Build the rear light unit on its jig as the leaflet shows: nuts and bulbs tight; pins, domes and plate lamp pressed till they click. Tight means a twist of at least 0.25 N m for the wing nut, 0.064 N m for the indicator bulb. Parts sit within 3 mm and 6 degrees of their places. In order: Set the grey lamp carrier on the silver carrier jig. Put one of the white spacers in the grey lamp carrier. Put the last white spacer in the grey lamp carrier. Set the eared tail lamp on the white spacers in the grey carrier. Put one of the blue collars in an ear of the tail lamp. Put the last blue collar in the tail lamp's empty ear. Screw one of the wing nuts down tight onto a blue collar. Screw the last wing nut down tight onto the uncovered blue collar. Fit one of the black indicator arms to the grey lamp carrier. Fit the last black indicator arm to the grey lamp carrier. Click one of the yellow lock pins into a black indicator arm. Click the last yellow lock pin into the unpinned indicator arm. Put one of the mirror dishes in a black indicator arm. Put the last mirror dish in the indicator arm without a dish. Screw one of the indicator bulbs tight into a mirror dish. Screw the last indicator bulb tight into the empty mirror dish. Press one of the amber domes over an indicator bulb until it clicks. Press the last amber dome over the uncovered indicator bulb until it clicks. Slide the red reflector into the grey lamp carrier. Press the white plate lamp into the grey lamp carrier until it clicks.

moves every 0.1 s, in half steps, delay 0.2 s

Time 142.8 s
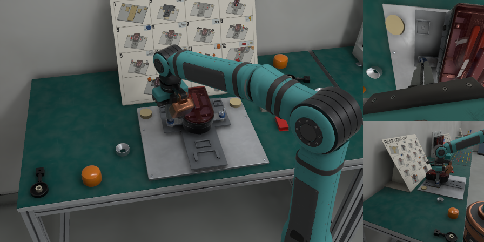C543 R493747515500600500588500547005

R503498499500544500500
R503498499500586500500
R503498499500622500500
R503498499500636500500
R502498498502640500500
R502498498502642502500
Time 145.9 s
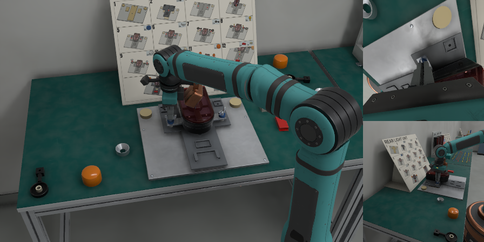C543 R493747515500600500512500599005

R503496497498558501500
hold
hold
hold
hold
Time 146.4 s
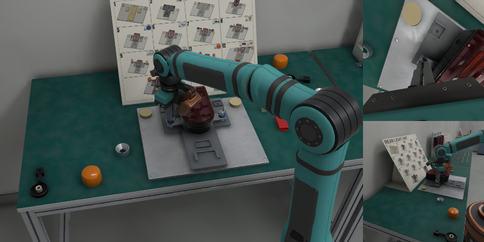C543 R493747515500600500561500579005

R502496499500500500519
hold
hold
hold
R502496499500498500500
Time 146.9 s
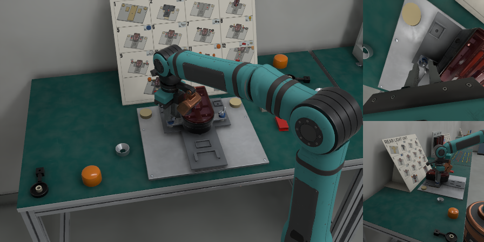C543 R493747515500600500561500579024

R503486498500488500500
R503476498501472502500
R503476498501436502500
R502482499500398500500
R502492499500370500500
R502496499500356500500
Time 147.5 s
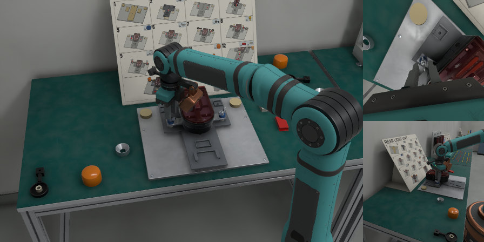C543 R493744514500600500544500590024

R502498500500352500500
R502498498500350500500
R502498498500350500500
R501496498500350500500
R501496498502350501500
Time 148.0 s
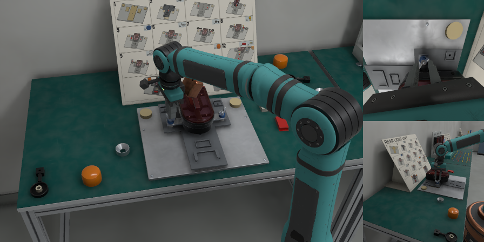C543 R493744515500600500451501587024

R501496499501350501500
R503498498501350502500
R504498499500348500500
R502498500500348500500
R502498500500350500500
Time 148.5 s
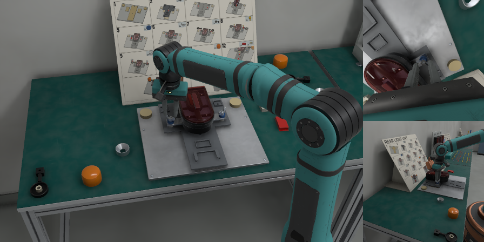C543 R493743514500600500400500503024

R502498499499350502500
R503496499499350502500
R501496498500350500500
R502496499500350500500
R502498499500350500500
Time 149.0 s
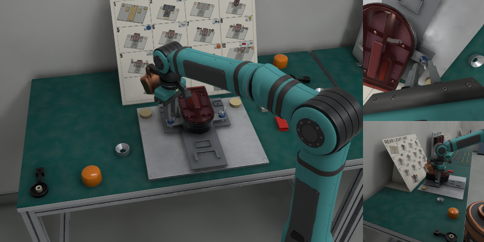C543 R493744515500600500446500416024

R502498499500348500500
R502498498500348500500
R502498498500350500500
R503498499500350500500
R503498499500350500500
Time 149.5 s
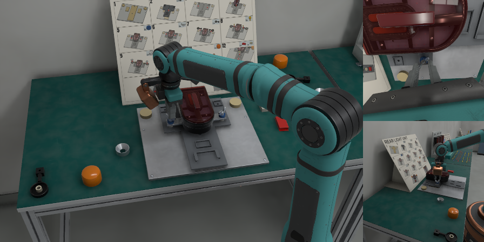C543 R493744515500600500545500411024

R501496499499350499500
R502496499499350498500
R502496499500350500500
R502500500500356500500
R502512498500394500500
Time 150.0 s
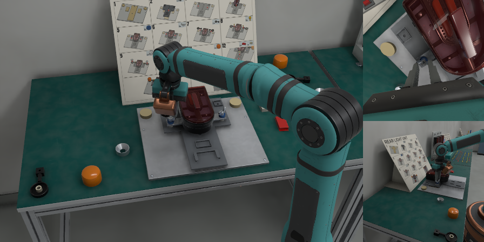C543 R493743515500600500600500492024

R502522498
R501522498
R503512499500492500500
hold
R504498497500500500476
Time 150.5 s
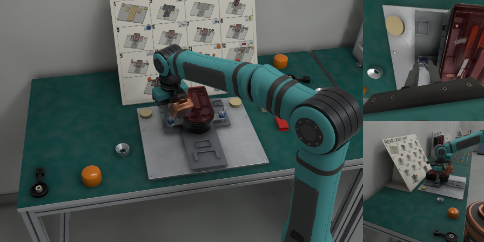C543 R493747515500600500589500546024

R501498498500500500500
R501498498
hold
hold
hold
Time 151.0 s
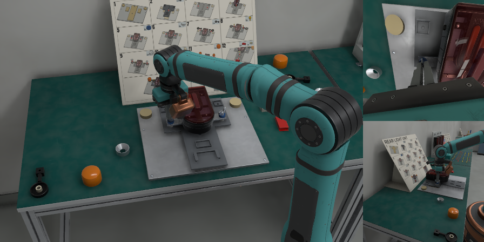C543 R493747515500600500588500547005

R501498498500544500500
R501498498500586500500
R501498498500622500500
R503498499499636502500
R502498498500642502500
R502498498500642502500
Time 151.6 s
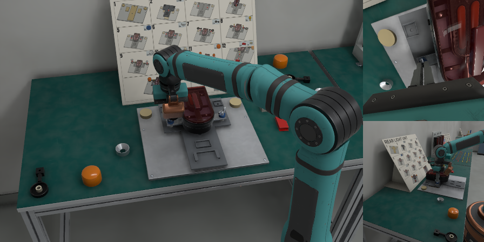C543 R493747515501600500600499505005

R502498500500644500500
R502498499500644500500
R502498499500644500500
R501496499501644501500
R501496498502644501500
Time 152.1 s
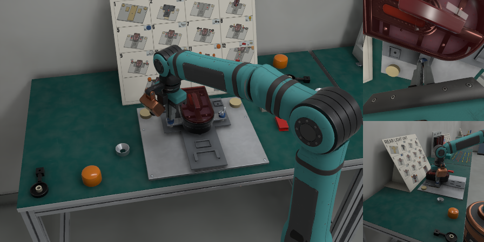C543 R493747515500600499560499420005

R503496499502644501500
R502496498500644500500
R502496498500642500500
R501496498500644500500
R502496499500644500500
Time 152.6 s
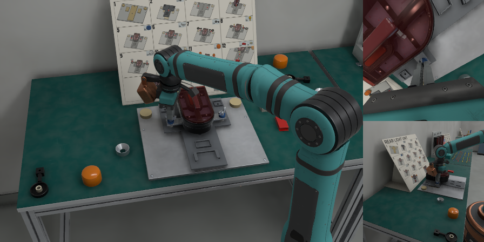C543 R493747515500600500467500406005

R502496499500644500500
R501496499500644500500
R501496498500642500500
R503498499500644500500
R502498498500644500500
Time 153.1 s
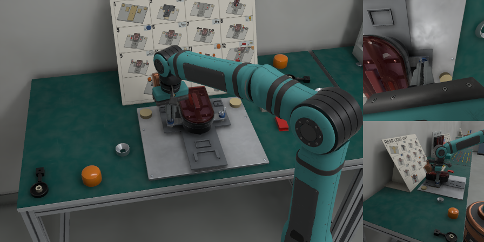C543 R493747515500600500403500474005

R502498498500644500500
R501498498500644498500
R502498499499644498500
R502496499499642498500
R501496499500644500500
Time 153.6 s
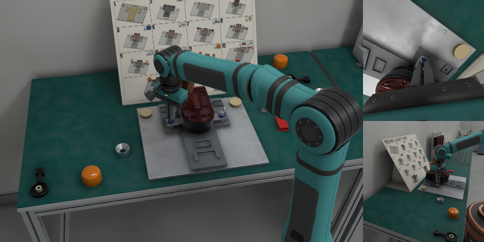C543 R493747515500600500425500566005

R503496499500644500500
R503496499500644500500
R502496498500644500500
R502496498500636500500
R503498497500600500500
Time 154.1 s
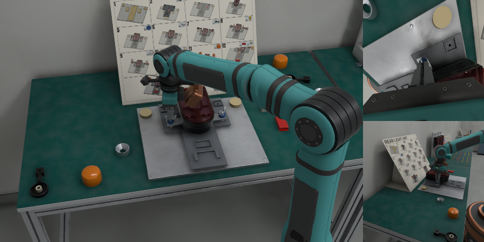C543 R493747515500600500512500599005

hold
R503498498498524501500
hold
hold
R503496498500502500500
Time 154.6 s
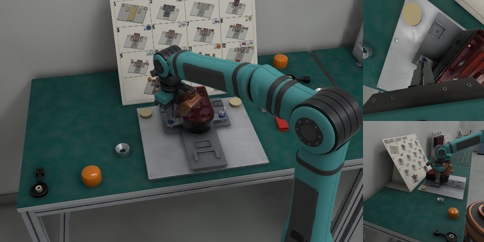C543 R493747515500600500561500580005

hold
hold
R503496498500500500519
hold
hold
R502498499
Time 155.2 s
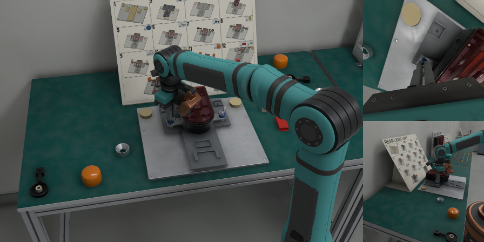C543 R493747515500600500562500579018

R500496500500498500500
R502486499500488500500
R502474499500472500500
R502476499500440500500
R502484499500406500500
R502492499500382500500
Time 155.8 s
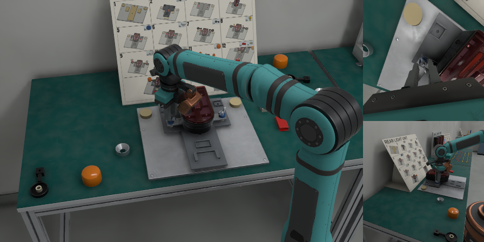C543 R493746515500600500557500582024

R502496499500370500500
R502496498500364500500
R502498498500364500500
R502498498500362500500
R503498499499364502500
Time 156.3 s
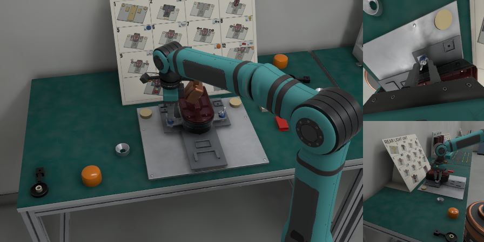C543 R493744515500600500486500599024

R503498499501362503500
R501496498502364501500
R503496497501362502500
R502496499500364500500
R502498499500362500500
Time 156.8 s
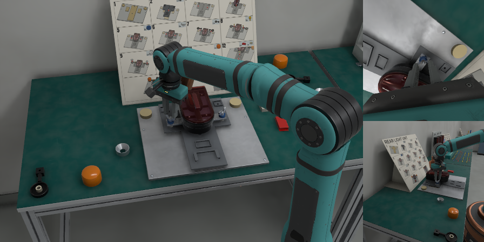C543 R493744515500600500412500547024

R502500500500370500500
R502512498500404500500
R502522499
R503522499
hold
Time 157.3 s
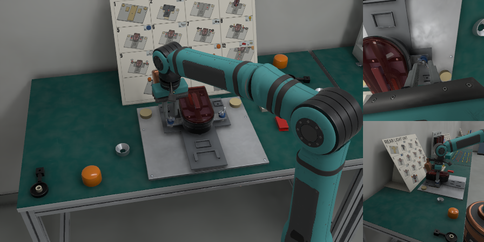C543 R493744515501600500408501462024

hold
R504498497501500503495
hold
R501496498500500500495
R501496498500500500500
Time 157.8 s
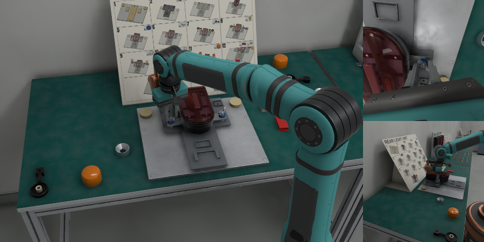C543 R493747515501600500412500453019

R501498498500500500496
hold
R501498498500500500497
hold
R501498498500500500497
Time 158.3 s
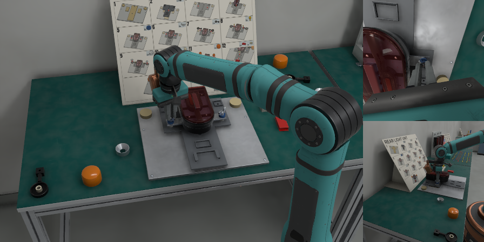C543 R493747515500600500412500453011

hold
hold
hold
R501498498500532500500
R501498498500564500505
R503498499500588500500
